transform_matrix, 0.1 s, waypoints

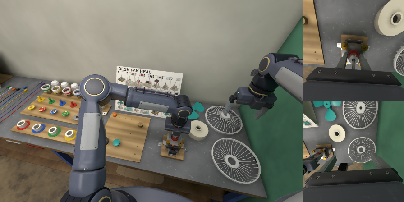R 465 -281 284, 0 0 -100, -1 -100 0, 110. L 411 -34 113, 0 0 -100, -1 -100 0, 37. Base. Camera 53 15 711, 69 14 -71, 19 -98 0
right matrix: 1.000 -0.009 0.000 0.465 -0.009 -1.000 0.000 -0.281 0.000 0.000 -1.000 0.284; gripper: 0.110
left matrix: 1.000 -0.013 -0.003 0.411 -0.013 -1.000 -0.003 -0.034 -0.003 0.003 -1.000 0.113; gripper: 0.037
base: 0.000 0.000 0.000

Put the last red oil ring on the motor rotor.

right matrix: 1.000 0.000 -0.001 0.465 0.000 -1.000 -0.001 -0.281 -0.001 0.001 -1.000 0.284
left matrix: 1.000 -0.021 0.000 0.411 -0.021 -1.000 -0.004 -0.033 0.000 0.004 -1.000 0.108; gripper: 0.027
base: 0.001 0.000 0.001
